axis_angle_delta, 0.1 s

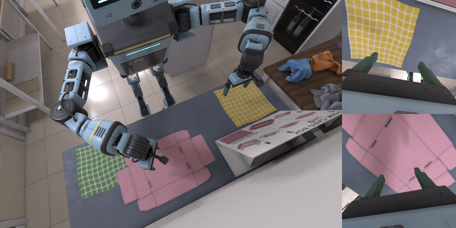R 622 -144 101, 4 13 -99, 83 -55 -4, 81. L 474 363 135, 0 0 -100, 0 -100 0, 110. Base. Camera 798 -92 819, -44 13 -89, 39 92 -6

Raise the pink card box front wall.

right position: 1.1 -0.7 -1.3; rotation: 0.08 -0.10 0.99 7.5; gripper: 7.9
left position: 0.0 0.0 0.0
base: 0.0 0.0 0.0
